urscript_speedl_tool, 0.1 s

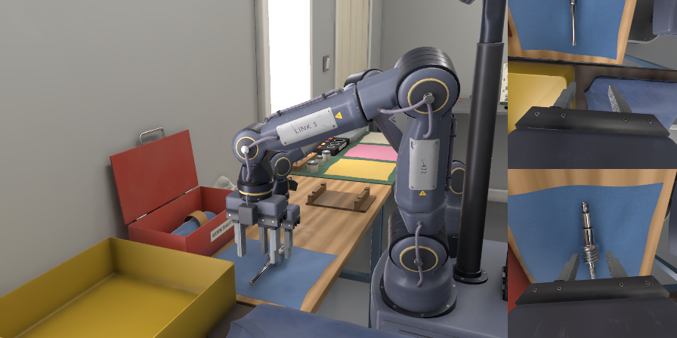R 36 519 1054, 0 100 0, 89 0 -45, 52. L -7 423 853, 0 100 0, 89 0 -46, 62. Camera 560, -1 28 96, 100 4 0

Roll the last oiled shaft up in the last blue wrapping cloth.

speedl(in_tool([0.003, -0.008, -0.081, 0.00, 0.00, 0.00]), a=5) # right
rq_move(135) # right
speedl(in_tool([0.000, 0.000, 0.000, 0.00, 0.00, 0.00]), a=5) # left
rq_move(112) # left
